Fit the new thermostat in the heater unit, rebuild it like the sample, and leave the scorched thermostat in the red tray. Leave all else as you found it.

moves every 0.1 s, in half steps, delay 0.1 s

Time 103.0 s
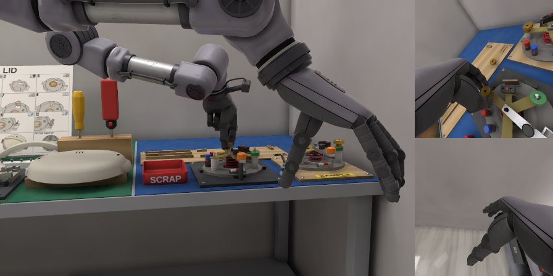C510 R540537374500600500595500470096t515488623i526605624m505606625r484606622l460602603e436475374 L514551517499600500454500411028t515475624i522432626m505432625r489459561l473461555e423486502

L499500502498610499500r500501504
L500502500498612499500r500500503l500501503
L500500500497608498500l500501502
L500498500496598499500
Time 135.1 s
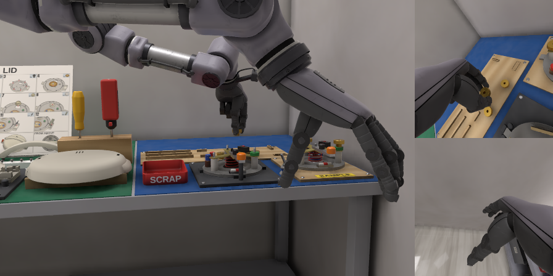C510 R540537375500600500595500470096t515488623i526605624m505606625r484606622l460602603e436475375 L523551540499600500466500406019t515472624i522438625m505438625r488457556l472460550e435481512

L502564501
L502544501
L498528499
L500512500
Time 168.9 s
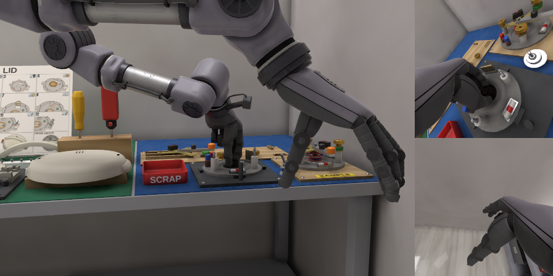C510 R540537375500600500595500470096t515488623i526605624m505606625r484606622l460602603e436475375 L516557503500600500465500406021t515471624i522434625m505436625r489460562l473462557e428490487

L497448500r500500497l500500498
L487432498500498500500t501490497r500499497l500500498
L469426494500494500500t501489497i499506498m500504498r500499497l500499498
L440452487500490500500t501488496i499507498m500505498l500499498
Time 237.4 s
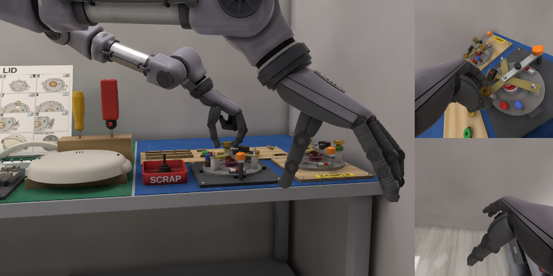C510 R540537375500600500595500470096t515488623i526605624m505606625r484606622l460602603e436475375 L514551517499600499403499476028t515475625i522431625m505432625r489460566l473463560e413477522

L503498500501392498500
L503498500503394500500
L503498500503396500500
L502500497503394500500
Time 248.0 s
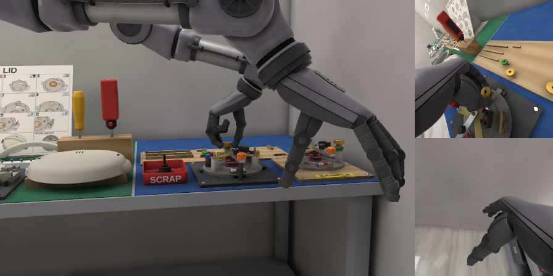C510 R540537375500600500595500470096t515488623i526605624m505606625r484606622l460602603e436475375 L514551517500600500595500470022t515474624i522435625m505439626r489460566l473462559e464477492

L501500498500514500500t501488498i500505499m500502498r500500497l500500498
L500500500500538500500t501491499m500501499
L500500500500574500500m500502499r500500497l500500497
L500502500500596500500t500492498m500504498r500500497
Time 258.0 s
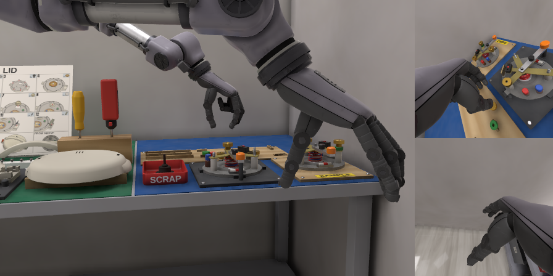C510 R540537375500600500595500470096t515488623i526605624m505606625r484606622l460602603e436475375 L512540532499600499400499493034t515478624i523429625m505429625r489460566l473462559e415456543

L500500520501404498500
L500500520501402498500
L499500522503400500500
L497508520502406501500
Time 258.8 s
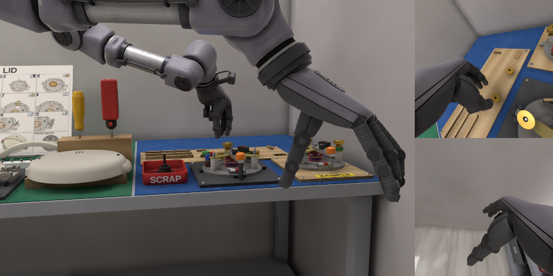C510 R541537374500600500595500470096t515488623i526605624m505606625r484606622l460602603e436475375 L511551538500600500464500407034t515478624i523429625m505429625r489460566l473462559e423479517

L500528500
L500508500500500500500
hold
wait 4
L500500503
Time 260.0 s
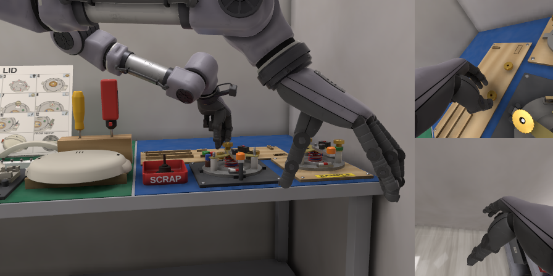C510 R541537375500600500595500470096t515488623i526605624m505606625r484606622l460602603e436475375 L511554538500600500464500407034t515478624i523429625m505429625r489460566l473462559e424481515

L501532498
L501536496
L500526497
L500514500
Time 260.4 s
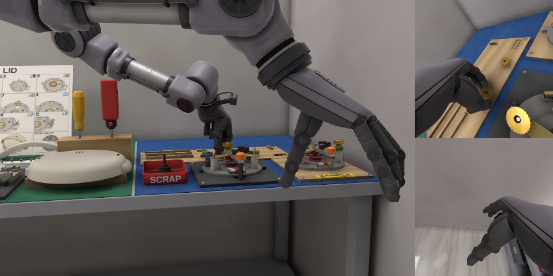C510 R541537375500600500595500470096t515488623i526605624m505606625r484606622l460602603e436475375 L511561538500600500464500407034t515478624i523429625m505429625r489460566l473462559e426483511

L500504500
hold
hold
Lt500496500i500504500m500503500
Lt500495500i499505500m500504500
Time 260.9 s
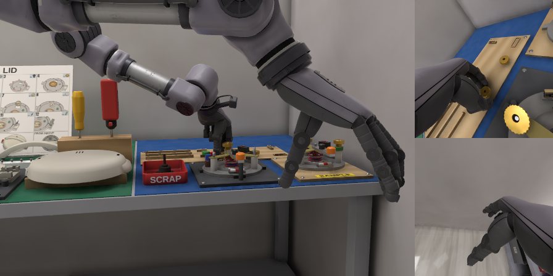C510 R541537375500600500595500470096t515488623i526605624m505606625r484606622l460602603e436475375 L511561538500600500464500407032t515477624i523430625m505429625r489460566l473462559e426483511

Lt500495500i499505500m500504500
Lt500495500i499506500m500504500
Lt500496500i499506500m500504500
Lt500501500i500501500m500504501
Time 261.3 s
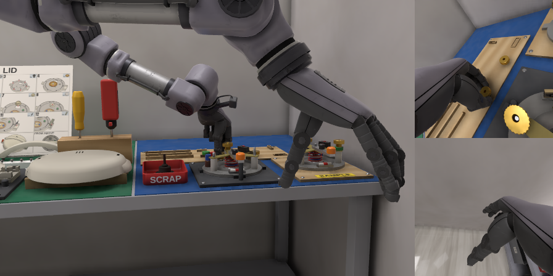C510 R541537375500600500595500470096t515488623i526605624m505606625r484606622l460602603e436475375 L511561538500600500464500407022t515472625i522435626m505435625r489460566l473462559e426483511

Lm500504500
Lm500505500
Lt500497499i500503499m500501499
Lt500492498i500505499m500501499r500500499
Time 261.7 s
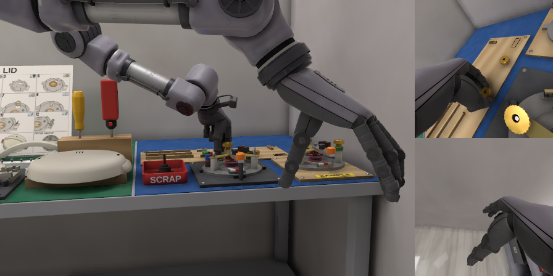C510 R541537375500600500595500470096t515488623i526605624m505606625r484606622l460602603e436475375 L511561538500600500464500407022t515474625i522436626m505438626r489460566l473462559e426483511

Lt501491498m500501499r500500497l500500497
Lt501491498m500503499
L500492500t501491498i500505498m500504498r500500497
L500480500t501491498i500506498r500500497l500500498
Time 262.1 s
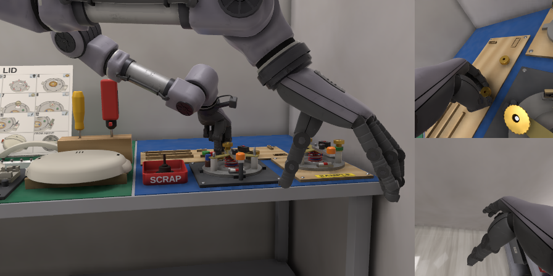C510 R541537375500600500595500470096t515488623i526605624m505606625r484606622l460602603e436475375 L511561538500600500465500407020t515472624i522437626m505438625r489460563l473462556e425483511

L502462501l500500498
L502442501m500504499r500500497l500500498
L498432483500490500500l500499498
L494436455500474500500t501490498r500499497l500499498
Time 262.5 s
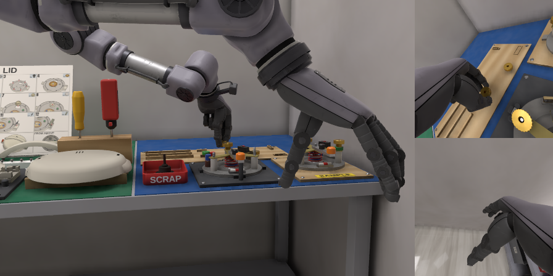C510 R540537375500600500595500470096t515488623i526605624m505606625r484606622l460602603e436475375 L511549537500600500467500406019t515472624i522437625m505438625r489460559l473462554e423480516

L490454423499460502500t501488497i499506498l500499498
L486478402499448502500t501487497i499507498m500505498r500499498l500499498
L486494392500442500500r500499498
L485500389500442500500r500499499l500499499
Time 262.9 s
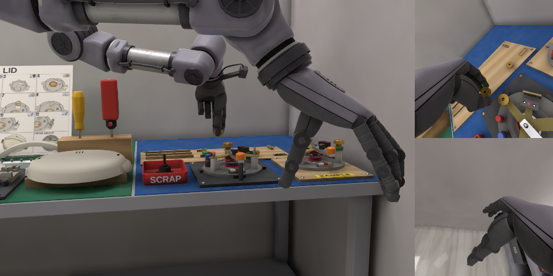C510 R540537375500600500595500470096t515488623i526605624m505606625r484606622l460602603e436475375 L508543518501600500503500400019t514471624i522437625m505438625r488458557l472461551e427487499

L487502393499444502500t502487497i499508498r500498499
L487502398499446502500
L491508418502456501500
L493520452502472501500t501489497i499507498
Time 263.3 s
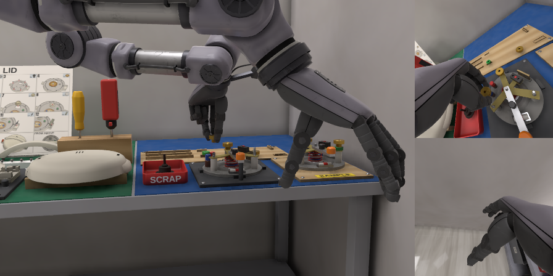C510 R541537374500600500595500470096t515488623i526605624m505606625r484606622l460602603e436475375 L506544497501600500540500408019t515471624i522437625m505438625r488457556l472460551e434490479

L497522480499486502500t501491498m500504499
L499512494499494502500i500506498
L501502498
hold
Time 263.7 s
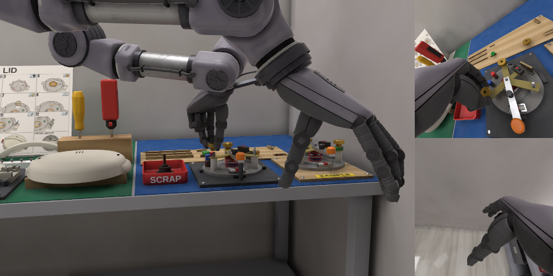C510 R541537375500600500595500470096t515488623i526605624m505606625r484606622l460602603e436475375 L505547494500600501546500411019t515472624i522437625m505438625r488457556l472460551e436490477

hold
L502504501
L502506501498504499500
L502506501498520499500
L499506502500536500500
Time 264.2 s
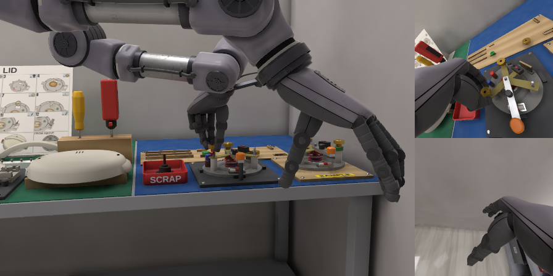C510 R541537375500600500595500470096t515488623i526605624m505606625r484606622l460602603e436475375 L506548495500600500543500410019t515472624i522437625m505438625r488457556l472460551e435490477

L498506499500544500500
L500504500500546500500
L500504500500546500500
L500502500501544498500
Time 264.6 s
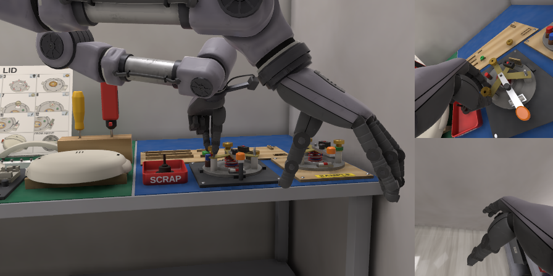C510 R541537375500600500595500470096t515488623i526605624m505606625r484606622l460602603e436475375 L506549495500600500511500401019t515472624i522437625m505438625r488457556l472460551e426491478

L500502500501526498500
L500500500
hold
hold
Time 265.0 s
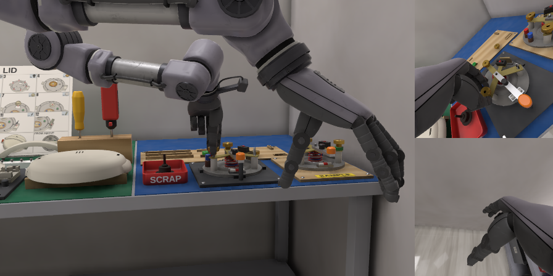C510 R541537375500600500595500470096t515488623i526605624m505606625r484606622l460602603e436475375 L506549495500600500495500400019t515472624i522437625m505438625r488457556l472460551e423491479

hold
hold
L500504500500504500500
L500506500500510500500
L500504500500524500500
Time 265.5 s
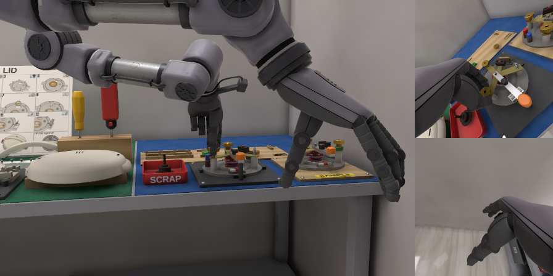C510 R541537375500600500595500470096t515488623i526605624m505606625r484606622l460602603e436475375 L506550495500600500491500400019t515472624i522437625m505438625r488457556l472460551e422491479

L500500500500542500500
L500500500500568500500
L500500500500590500500
L499500502500602500500t500489497i499507498
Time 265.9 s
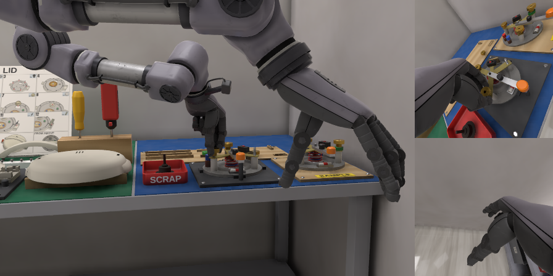C510 R541537375500600500595500470096t515488623i526605624m505606625r484606622l460602603e436475374 L506550495500600500447500415019t515472625i522437625m505438625r488457556l472460551e412490485

L499500502498604499500t500488497i499508498m500505498
L498500499498602499500t500487496
L498500499500604500500
L499500502500604500500
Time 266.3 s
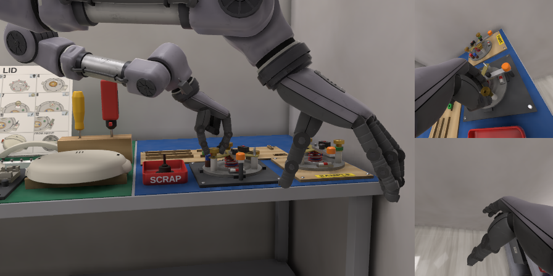C510 R541537375500600500595500470096t515488623i526605624m505606625r484606622l460602603e436475375 L506550495500600501403500477019t515471624i522437626m505438625r488457556l472460551e403485503

L499500502497602500500
L499500502497600500500
L499500502499598502500
L499500502499596502500
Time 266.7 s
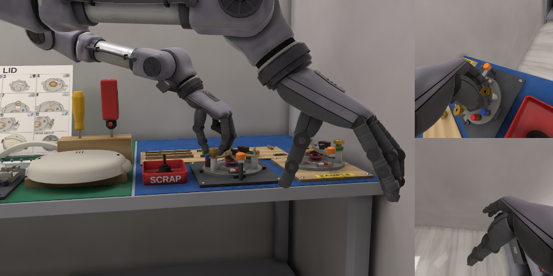C510 R541537375500600500595500470096t515488623i526605624m505606625r484606622l460602603e436475375 L506550495500600501414500550019t515471624i522437626m505438625r488457556l472460551e410475523

L499502502499598502500
L499500502499602502500
L499500502499602502500
L500500500500604503500
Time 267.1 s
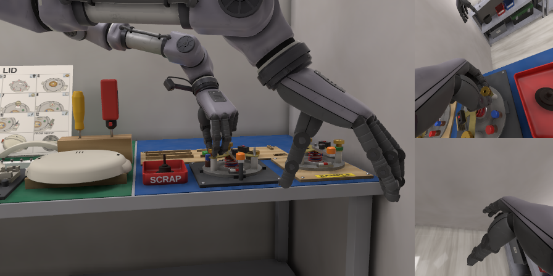C510 R541537375500600500595500470096t515488623i526605624m505606625r484606622l460602603e436475375 L506550495501600501470500595018t515471624i522437626m505438625r488457556l472460551e426471528

L500500500500606503500
L500500500499606504500
L500500500500602503500
L500500500502602504500
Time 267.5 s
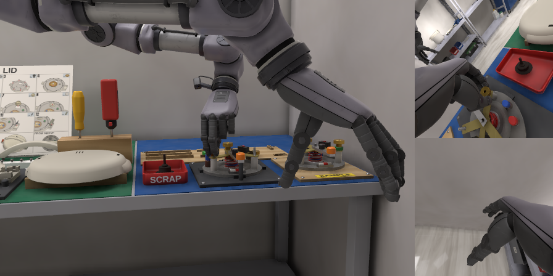C510 R541537375500600500595500470096t515488623i526605624m505606625r484606622l460602603e436475375 L506550495502600500546500589019t515471624i522437626m505438625r488457556l472460551e443477515

L500500500502600504500
L498498499502570504500
L498498499503530502500
hold
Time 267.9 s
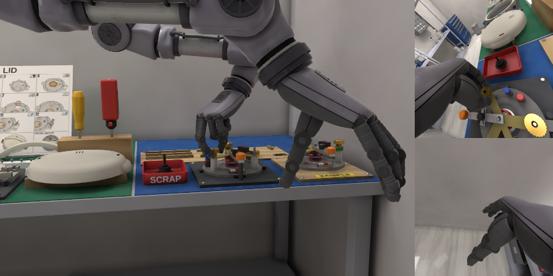C510 R541537375500600500595500470096t515488623i526605624m505606625r484606622l460602603e436475375 L505550495500600500583500556019t515471624i522437625m505438625r488457556l472460551e452480502

Lt501492498i500506498m500503498
hold
Lm500503499
L500500500t500494499i500504499m500502500
L500500500500498500500t500499500i500501500m500501500
L500500500500494500500t500501500i500499500m500499500
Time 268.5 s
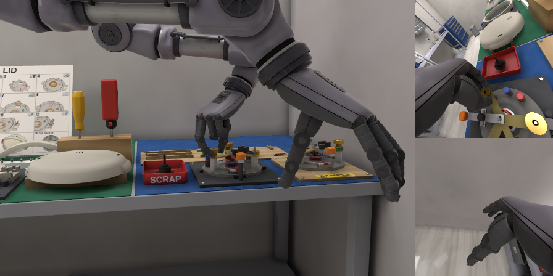C510 R541537375500600500595500470096t515488623i526605624m505606625r484606622l460602603e436475375 L505550494500600500583500556020t515472624i522437625m505438625r488457556l472460551e452480501

L500500500500484500500
L499500502500464500500i500499500m500499500
L499500502498434499500t500501500i500499500m500498500
L500500503498408499500t500502500i500497500m500497500
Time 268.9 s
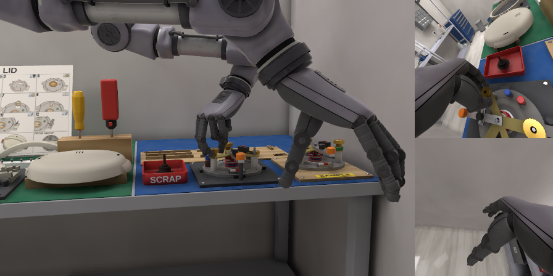C510 R541537374500600500595500470096t515488623i526605624m505606625r484606622l460602603e436475374 L505550494500600501570500572023t514474624i522436625m505437625r488457556l472460551e448478509

L499500502498396499500
L500500500498396499500t500501500
L500500500498396499500t500499500i500498500m500498500r500501502l500501501
L500498500498396499500r500501503l500501502
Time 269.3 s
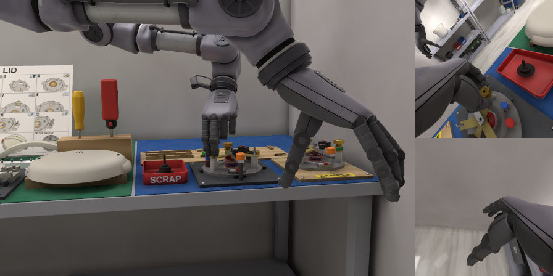C510 R540537375500600500595500470096t515488623i526605624m505606625r484606622l460602603e436475374 L505550495499600501501499600027t514476624i522433625m505434625r488457556l472460551e432473525

L498498499498396499500r500502504l500501504
L500500497500398497500m500499500r500502506l500501505
L500500497498398496500r500502506l500501505
L500498497498398496500r500501505l500501504
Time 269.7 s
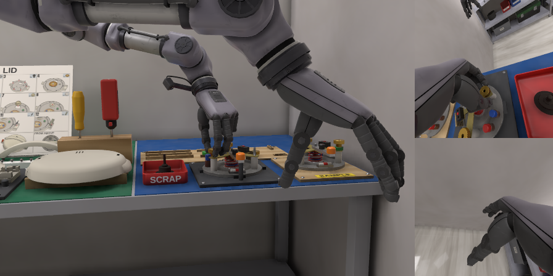C510 R541537375500600500595500470096t515488623i526605624m505606625r484606622l460602603e436475374 L505550495498600501431498573028t514475624i522431625m505432625r489459562l473462556e415473527

L501498498500398497500
L501500498501396498500
L500500497502394497500r500500501l500500501
L501500498504396498500
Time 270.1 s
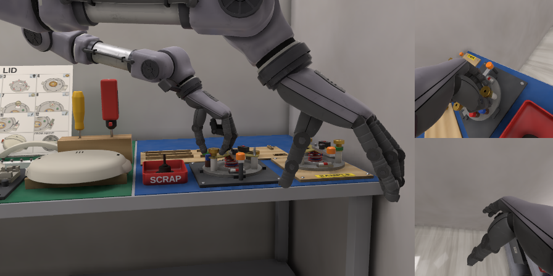C510 R540537374500600500595500470096t515488623i526605624m505606625r484606622l460602603e436475375 L505550495499600499400499505028t514475624i522431625m505432625r489460565l473462559e403482509

L503498500503396500500
L503498500501396498500t501500500
L500500500503396500500
L501500498503396500500
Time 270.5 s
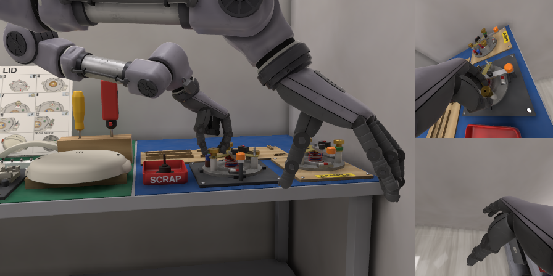C510 R540537375500600500595500470096t515488623i526605624m505606625r484606622l460602603e436475375 L505550495500600499426499433028t515475624i522431625m505432625r489460566l473462560e408489489

L501498498503396500500
L501498498502396501500
L501498498502396501500
L503498500502394501500
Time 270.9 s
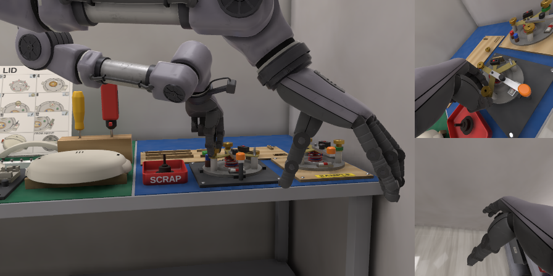C510 R540537375500600500595500470096t515488623i526605624m505606625r484606622l460602603e436475375 L505550494501600499494499400028t515475624i522431625m505432625r489460566l473462560e425491478

L502498501500396503500
L502498501500408503500
L500496500500446503500
L498498499
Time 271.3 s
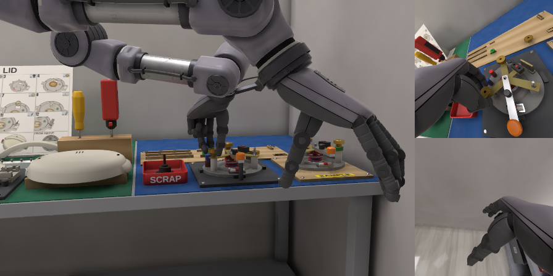C510 R541537375500600500595500470096t515488623i526605624m505606625r484606622l460602603e436475375 L506550495501600500559500419028t515475624i522431625m505432625r489460566l473462560e441489477

hold
hold
hold
Lt500499500i500501500m500501500
Lt500496500i500505500m500504500
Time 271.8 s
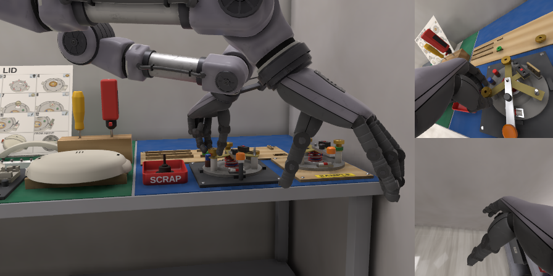C510 R541537375500600500595500470096t515488623i526605624m505606625r484606622l460602603e436475375 L505550495500600500561500421028t515474624i522432625m505432625r489460566l473462560e441488477

Lt500495500m500505500
L500500500500502500500t500498500i499506500m500505500
Lt500501500i500501500m500505500
L500500500500504500500m500505500
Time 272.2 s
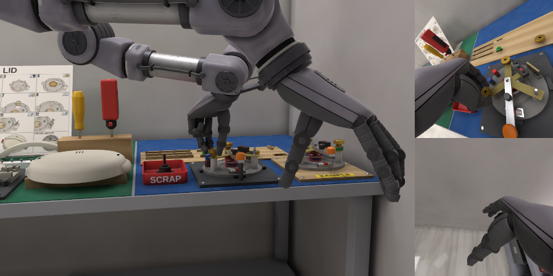C510 R541537375500600500595500470096t515488623i526605624m505606625r484606622l460602603e436475375 L505550495500600500561500420022t515473625i522436626m505438626r489460566l473462560e441488477

L500500500500510500500t500497499i500503499m500500499
L500500500500524500500t500491499i500506499m500501499r500500499l500500499
L500502500501556498500t501489498i499507499m500504498r500500497l500500497
L500502500501586498500
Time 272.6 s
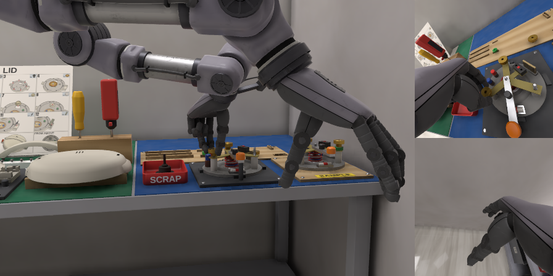C510 R541537375500600500595500470096t515488623i526605624m505606625r484606622l460602603e436475375 L506550495500600500541500409019t515472625i522437626m505438625r489460565l473462558e435490477

L498500499500600500500t501490497i499506498m500505498r500500497l500500498
L500500500500604500500t500489497i499507498m500505498r500500497l500500498
L500502500500604500500t500488496i499508497l500500498
L498500499500606500500m500506497r500500497l500500498
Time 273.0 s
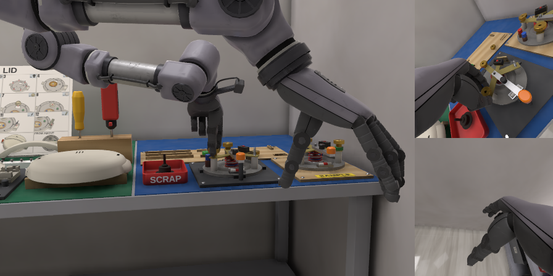C510 R540537375500600500595500470096t515488623i526605624m505606625r484606622l460602603e436475374 L506550495499600500468500405019t515471624i522437626m505439625r489460561l473462555e417491482

L498500499498606499500m500506498l500500498
L498500499498604499500r500499497l500499498
L498500499498604499500i499509498l500499498
L498500499498604499500
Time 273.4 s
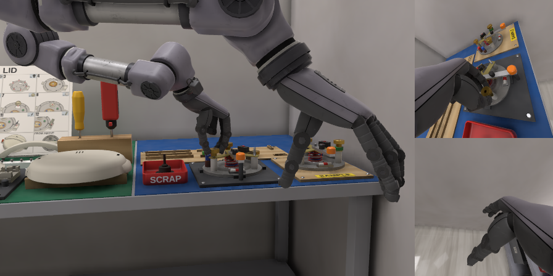C510 R541537375500600500595500470096t515488623i526605624m505606625r484606622l460602603e436475374 L506550495499600501410500456018t515471624i522436626m505438625r488459558l473461553e404487497

L498500499498604499500r500499499l500499498
L498502499497604500500
L497502500497602500500
L497500500497602500500t501488497r500499499l500499500
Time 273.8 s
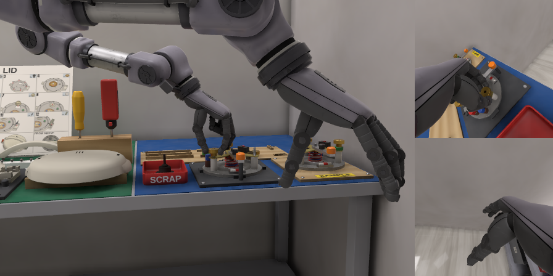C510 R541537375500600500595500470096t515488623i526605624m505606625r484606622l460602603e436475375 L506550495500600501405500532018t515471624i522437626m505439625r488458557l472461551e407478518

L497502500499598502500
L497502500498600503500
L497502500499602504500
L497502500500604503500
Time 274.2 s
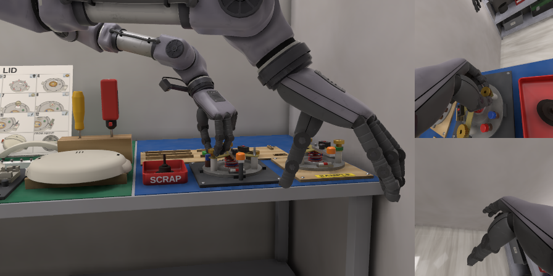C510 R541537375500600500595500470096t515488623i526605624m505606625r484606622l460602603e436475375 L506550495501600501452499588018t515471624i522437626m505439625r488457556l472460551e422471529

L497500500499604502500
L499500502498606503500
L499502502499604504500
L499502502502604504500
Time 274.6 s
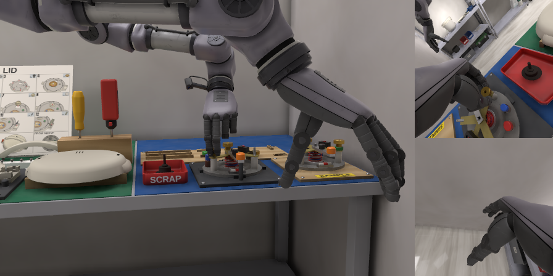C510 R541537375500600500595500470096t515488623i526605624m505606625r484606622l460602603e436475375 L506550494501600500527500596018t515471624i522437626m505439625r488457556l472460551e439475519

L499500502502604504500
L499500502502600504500
L499500502500568503500
L500500500502528501500
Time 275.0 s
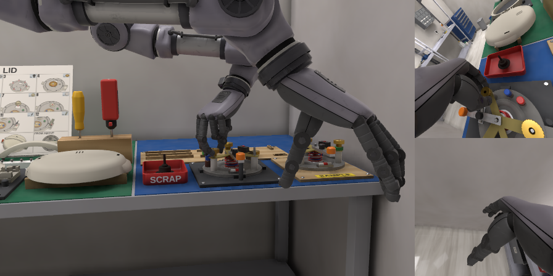C510 R541537374500600500595500470096t515488623i526605624m505606625r484606622l460602603e436475375 L506550494500600499582500558018t515472624i522437626m505439625r488457556l472460551e451480503

L499500502
hold
Lt501489497i499507497m500504498
Lt500496499i500503499m500502499
L499500502502498501500t500501500i500499500m500499500
